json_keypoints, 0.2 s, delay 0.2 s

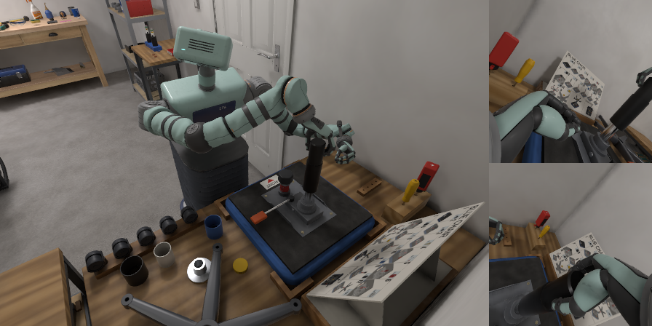R 591 154 364, 0 0 -100, 83 57 0, 37, tips 14 12 104, 19 61 106, 4 62 104. L 515 360 187, 16 -98 -9, -99 -17 0, 0, tips 12 -35 104, 18 -42 105, 4 -41 105. Base. Camera 1040 -335 839, -68 36 -64, 49 87 -3
{"right": {"points": [591.7, 153.9, 484.0, 567.7, 137.3, 364.1, 615.1, 169.8, 363.9], "thumb": [14.2, 11.5, 104.4], "index": [18.6, 61.1, 105.6], "middle": [3.9, 62.1, 104.2]}, "left": {"points": [494.9, 478.2, 197.5, 504.8, 358.6, 187.2, 524.6, 362.0, 187.2], "thumb": [11.9, -34.6, 103.7], "index": [18.0, -41.8, 105.0], "middle": [3.9, -41.3, 104.7]}, "base": [0.0, 0.0, 0.000]}

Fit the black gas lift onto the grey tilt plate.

{"right": {"points": [591.6, 154.0, 484.5, 562.8, 134.0, 364.6, 619.9, 173.1, 364.4], "thumb": [14.2, 5.1, 104.5], "index": [18.9, 69.2, 105.7], "middle": [3.7, 68.9, 104.4]}, "left": {"points": [494.8, 478.2, 197.4, 504.7, 358.6, 187.1, 524.4, 361.9, 187.1], "thumb": [12.8, -36.9, 103.2], "index": [17.3, -39.7, 104.1], "middle": [3.3, -40.2, 104.9]}, "base": [-0.2, 0.0, 0.000]}
